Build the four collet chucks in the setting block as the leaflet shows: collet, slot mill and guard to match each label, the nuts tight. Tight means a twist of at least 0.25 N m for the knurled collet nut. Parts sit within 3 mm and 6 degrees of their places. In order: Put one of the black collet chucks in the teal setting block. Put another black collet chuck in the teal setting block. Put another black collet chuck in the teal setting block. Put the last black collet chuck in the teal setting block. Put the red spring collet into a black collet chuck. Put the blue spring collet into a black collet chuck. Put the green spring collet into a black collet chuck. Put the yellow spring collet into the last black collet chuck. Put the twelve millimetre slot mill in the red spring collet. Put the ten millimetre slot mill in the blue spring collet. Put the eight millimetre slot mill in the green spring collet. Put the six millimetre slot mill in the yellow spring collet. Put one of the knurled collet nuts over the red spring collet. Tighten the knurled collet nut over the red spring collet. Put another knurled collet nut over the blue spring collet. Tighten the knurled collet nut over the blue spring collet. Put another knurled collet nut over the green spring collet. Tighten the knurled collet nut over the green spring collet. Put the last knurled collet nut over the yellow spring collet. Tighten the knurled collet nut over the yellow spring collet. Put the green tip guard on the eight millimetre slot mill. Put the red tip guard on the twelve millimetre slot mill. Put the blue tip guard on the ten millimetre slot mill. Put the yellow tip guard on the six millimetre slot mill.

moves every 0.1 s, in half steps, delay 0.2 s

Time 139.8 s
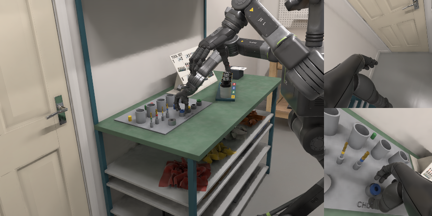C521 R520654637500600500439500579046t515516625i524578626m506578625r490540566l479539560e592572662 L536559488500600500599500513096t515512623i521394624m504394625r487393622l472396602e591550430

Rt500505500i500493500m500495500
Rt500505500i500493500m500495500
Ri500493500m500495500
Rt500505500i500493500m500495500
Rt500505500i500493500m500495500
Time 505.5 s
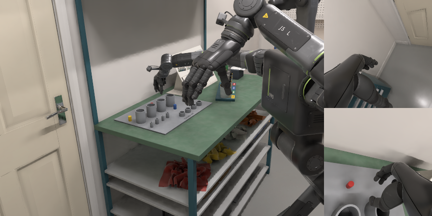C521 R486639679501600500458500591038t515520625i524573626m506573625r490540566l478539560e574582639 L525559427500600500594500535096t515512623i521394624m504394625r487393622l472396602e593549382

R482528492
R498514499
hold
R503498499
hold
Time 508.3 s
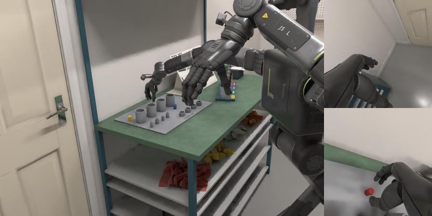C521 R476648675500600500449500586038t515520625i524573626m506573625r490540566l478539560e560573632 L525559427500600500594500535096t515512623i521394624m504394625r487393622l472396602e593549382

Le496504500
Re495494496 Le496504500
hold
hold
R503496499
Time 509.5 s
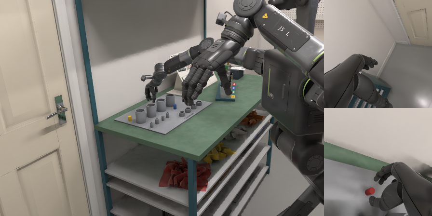C521 R476651675500600500449500586038t515520625i524573626m506573625r490540566l478539560e557570629 L525559427500600500594500535096t515512623i521394624m504394625r487393622l472396602e592550382

R502522501e498524499
R501516498
R503506499
R501502498500500500500
hold
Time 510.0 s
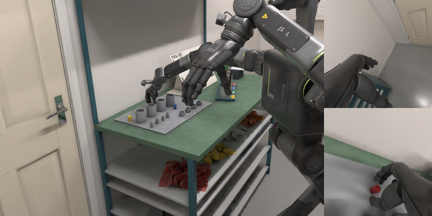C521 R476657675500600500449500586038t515520625i524573626m506573625r490540566l478539560e557576629 L525559427500600500594500535096t515512623i521394624m504394625r487393622l472396602e592550382

hold
hold
Rt500506500i499494500m500495500
R503496499
Rt500505500i500494500m500495500
Rt500505500i500494500m500495500
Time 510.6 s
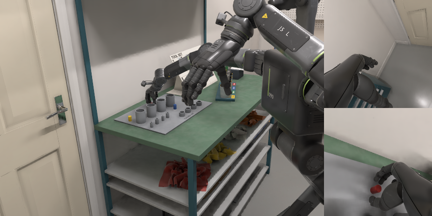C521 R476658675500600500449500586035t515522625i524572626m506572625r490540566l478539560e556576628 L525559427500600500594500535096t515512623i521394624m504394625r487393622l472396602e592550382

Rt500505500i500494500m500495500
Rt500505500i500494500m500495500
Rt500504500i500494500m500495500
Rt500505500i500494500m500495500
Rt500505500i500494500m500495500
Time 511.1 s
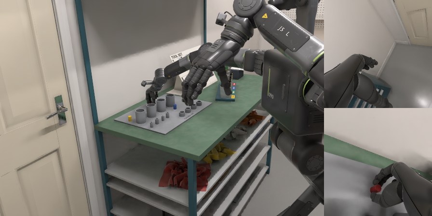C521 R476658675500600500449500586017t515530625i524562626m506564625r490540566l478539560e556576629 L525559427500600500594500535096t515512623i521394624m504394625r487393622l472396602e592550382

Rt500501499i500498499m500499499
Rt501507497i499496498m500498498r500500499l500500499
Rt501513496i498494498m500496498r500500497l501500497
Rt502516495i498493497m500494497
Ri498492497r500500497l501501497
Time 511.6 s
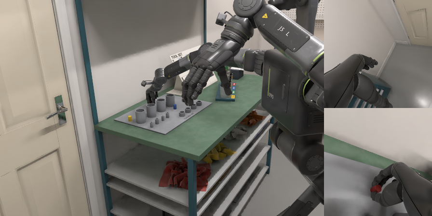C521 R476657675500600500449500586012t515532624i524557626m506560625r490540566l478539559e556576629 L525559427500600500594500535096t515512623i521394624m504394625r487393622l472396602e592550382

Rm500493497r500500497l501501497
Rr500500497
R501492498r500500497l500500498
R501486498
R503476499r500501497l500500498e513496510
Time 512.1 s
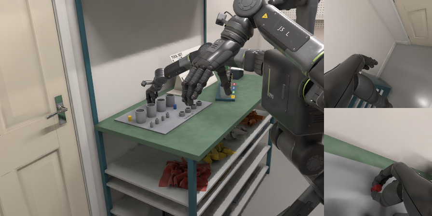C521 R476658675500600500449500586010t515534624i523557626m506560625r490540561l479540555e556576629 L525559427500600500594500535096t515512623i521394624m504394625r487393622l472396602e592550382

R503464499e516492514
R503462499e518494514
R502470496r499501499l500501499e513494510
R501482498e511500505
R501490498
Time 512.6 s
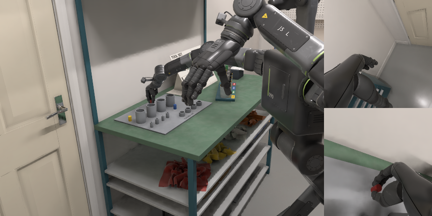C521 R476651675500600500449500586010t515534624i523557626m506560625r490541557l479540552e560575631 L525559427500600500594500535096t515512623i521394624m504394625r487393622l472396602e592550382

Rr500501499l500501499
hold
hold
R503478497500502500500
R512458497500504500500e524486515
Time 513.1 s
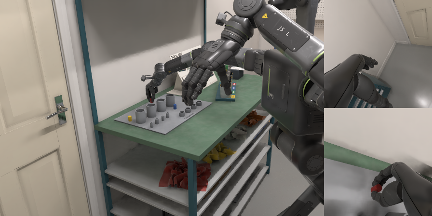C521 R476650675500600500449500586010t515534624i523557626m506560625r490542556l478542551e560575632 L525559427500600500594500535096t515512623i521394624m504394625r487393622l472396602e592550382

R536440499500506500500e552486535
R562434499500508500500e582488548
R586440499500512500500
R600450497500514500500
R606462497500514500500
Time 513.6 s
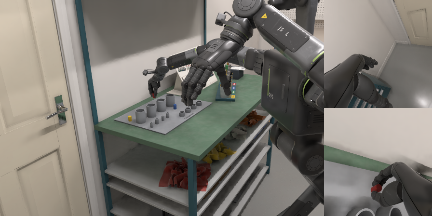C521 R484639675500600500453500588010t515534624i523557626m506560625r490542556l478542551e575572640 L525559427500600500594500535096t515512623i521394624m504394625r487393622l472396602e592550382

R605466497498512499500
R589472496498510499500
R570478496
R545486498499504497500
R525492498
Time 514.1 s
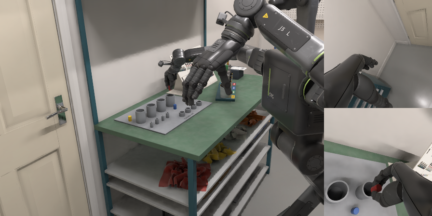C521 R507631675499600500462500593010t515534624i523557626m506560625r490542556l478542551e596576646 L526559427500600500594500535096t515512623i521394624m504394625r487393622l472396602e592550382

R510496498
hold
hold
hold
hold
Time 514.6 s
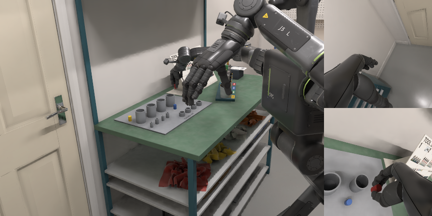C521 R513629675500600500464500593010t515534624i523557626m506560625r490542556l478542551e602578647 L526559427500600500594500535096t515512623i521394624m504394625r487393622l472396602e592550382

hold
R497498497
hold
R499498497
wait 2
B498497497
B490488490
B480476480
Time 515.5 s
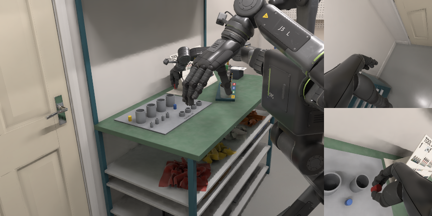C521 R513629675500600500464500593010t515534624i523557626m506560625r490542556l478542551e602578647 L526559427500600500594500535096t515512623i521394624m504394625r487393622l472396602e592550382

R508502508499500502500 B471465470
B465459465
B463458463
B467462467
B474470474
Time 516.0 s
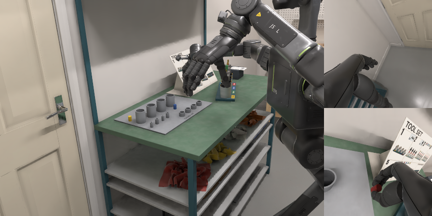C521 R542629702500600500473500596010t515534624i523557626m506560625r490542556l478542551e631578667 L530559454500600500597500526096t515512623i521394624m504394625r487393622l472396602e592549405

B484481483
hold
hold
R493498496
hold
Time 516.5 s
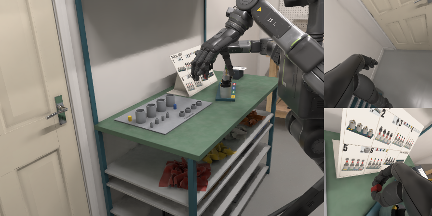C521 R564629719499600500480500598010t515534624i523557626m506560625r490542556l478542551e646578676 L536559472500600500598500520096t515512623i521394624m504394625r487393622l472396602e593550416

Rt503514496i499492497r500501500
hold
hold
hold
hold
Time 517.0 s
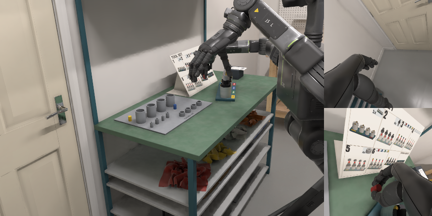C521 R563629718500600500480500598010t515534624i524557625m506560625r490543556l478542551e645578676 L535559471500600500598500520096t515512623i521394624m504394625r487393622l472396602e593549416

R499498498 E504501
R500498500 E524504
L500498500 E553509
L500498500 E581513
E592515
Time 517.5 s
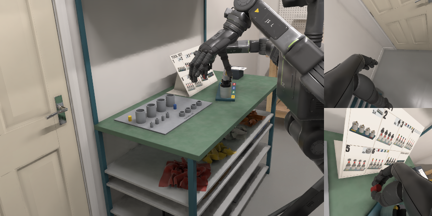C521 R563629718500600500480500598010t515534624i524557625m506560625r490543556l478542551e646578676 L534559471500600500598500520096t515512623i521394624m504394625r487393622l472396602e593550416

E581513
E552509
hold
hold
hold
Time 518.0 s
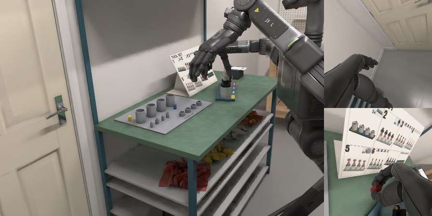C521 R563629718500600500480500598010t515534624i524557625m506560625r490543556l478542551e646578676 L535559471500600500598500520096t515512623i521394624m504394625r487393622l472396602e593549416

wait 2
L500500497
R503496500
R514490512500502500500
R532482528500504500500
R551474548502508501500
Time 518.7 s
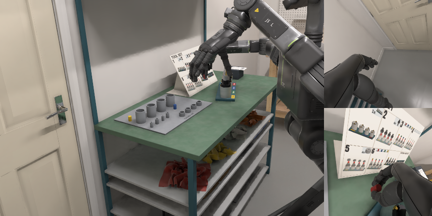C521 R563629719500600500479500598010t515534624i524557625m506560625r490543556l478542551e646578676 L535559471500600500598500520096t515512623i521394624m504394625r487393622l472396602e593549416

R569466563502512501500
R578460571502516501500
R581458574502518501500
R580458573503518503500e520514496
R581460574503520503500e513512498
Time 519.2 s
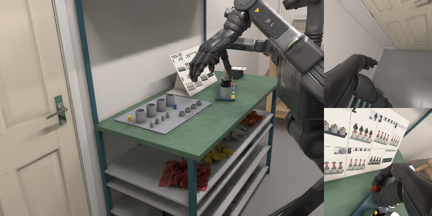C521 R578622733499600500489500599010t515534624i524557625m506560625r490543556l478542551e653581675 L535559471500600500598500520096t515512623i521394624m504394625r487393622l472396602e593549416

R580460575503520503500e507508498
R580460575503518500500
R579458574503516500500
R574460570503514500500
R564470561503512500500
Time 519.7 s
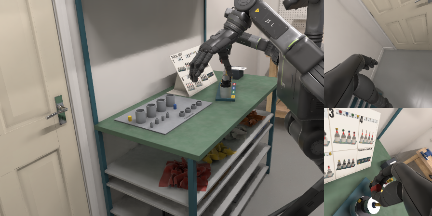C521 R599612752497600502505498600010t515534624i524557625m506560625r490543556l478542551e656582674 L535559471500600500598500520096t515512623i521394624m504394625r487393622l472396602e593550416

R548484545
R526498525503504500500
R508506509
R500506500
hold
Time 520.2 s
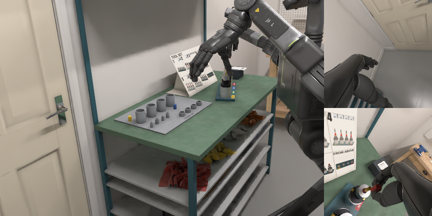C521 R611608765496600503512497599010t515534624i524557625m506560625r490543556l478542551e653580675 L535559471500600500598500520096t515512623i521394624m504394625r487393622l472396602e593550416

hold
R496496499
R489498501
R482500503
R483502501
R490504499
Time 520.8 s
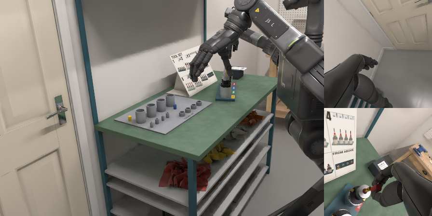C521 R611609765497600504512497599010t515534624i524557625m506560625r490543556l478542551e653580675 L535559471500600500598500520096t515512623i521394624m504394625r487393622l472396602e593550416

R497506497t503514495m499494498
R500506497
R500506497
R500504497
R498502499
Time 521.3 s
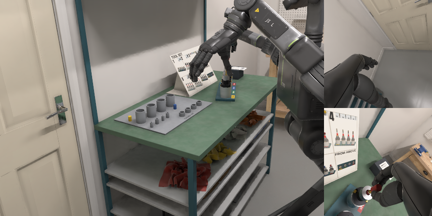C521 R609611765497600504512497599009t516534624i524557626m506560625r490543556l478542551e652579675 L535559471500600500598500520096t515512623i521394624m504394625r487393622l472396602e593550416

hold
hold
hold
R498512496
R498524496
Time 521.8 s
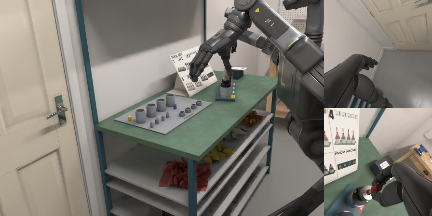C521 R609612765497600504512497599009t516534624i524558626m505559625r490543556l478542551e652580675 L535559471500600500598500520096t515512623i521394624m504394625r487393622l472396602e593550416

R500526497
R498516499
R498508499
hold
hold
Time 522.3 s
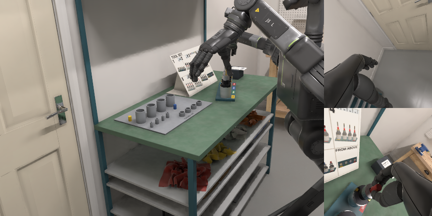C521 R609617765497600504512497599009t516534624i524558626m505559625r490543556l478542551e653580675 L535559471500600500598500520096t515512623i521394624m504394625r487393622l472396602e593550416

Rt502513496i498491497m500495498
hold
Rt501507498i499495498m500498499
Rt501500500i499500500m500499500
Rt500499500i500501500m500501500
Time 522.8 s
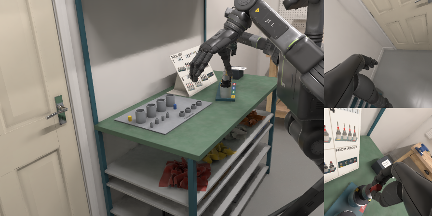C521 R609617765497600504512497599009t516534624i525558626m505559625r490543556l478542551e653580675 L535559471500600500598500520096t515512623i521394624m504394625r487393622l472396602e593550416

Rt500499500i500502500m500502500
Rt500498500i500502500m500503500
Rt500498500i500503500m500503500
Rt500492500i500510500m500509500r500499502l500499503
Rt500489500i499513500m500511500r500498506
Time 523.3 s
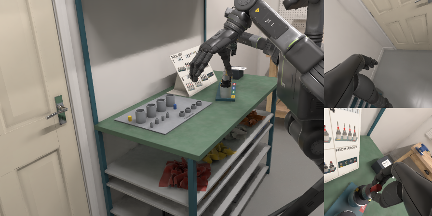C521 R609617765497600504512497599015t516532624i525560626m505562625r490543556l478542551e653580675 L535559471500600500598500520096t515512623i521394624m504394625r487393622l472396602e593550416

Rm501508500r500499505l501498506
Rl500499503
Rr500500502l500500503
Rr500500502l500500502
R497486497r500500502e496504499
R497466497r500500502e490500502
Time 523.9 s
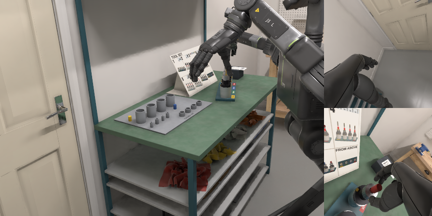C521 R609617765497600504512497599038t516520624i524574626m506573625r490541562l478540557e653580675 L535559471500600500598500520096t515512623i521394624m504394625r487393622l472396602e593550416

R488446487500502500500r500500502l501500501e486496504
R471432469498504499500e485492502
R447444448498506499500r500499501
R429480430498506499500r500499501l500499501
R420514419498508499500
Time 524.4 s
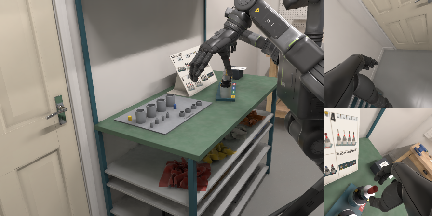C521 R606606762496600503514497599038t516520624i524574626m506573625r490541565l479540559e651579675 L535559471500600500598500520096t515512623i521394624m504394625r487393622l472396602e593550416

R418530415498508499500
R417534416498508499500
R415536415498510499500
R415536415498510499500
R418534415498510499500t499500500
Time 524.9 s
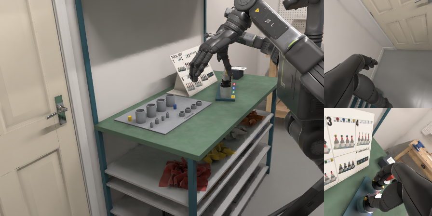C521 R586611742498600503521497598038t516520624i524574626m506573625r490540566l479539560e648578676 L535559471500600500598500520096t515512623i521394624m504394625r487393622l472396602e593550416

R418534418497512500500
R416534416497512500500
R420534419498512499500
R419534416498510499500e423478494 Le501500498
R419534416497510500500
